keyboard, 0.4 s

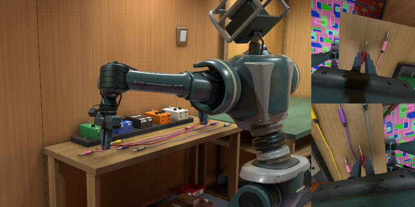R 230 423 1838, 6 100 8, 73 1 -69, 12. L -185 423 1431, -8 99 -7, -67 0 74, 12. Base. Camera 465, 0 18 98, 100 -1 0

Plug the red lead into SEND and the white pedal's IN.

R> d14 r63 s14 q13 j1 x12 L> d29 r64 s3 i4 e13 x12
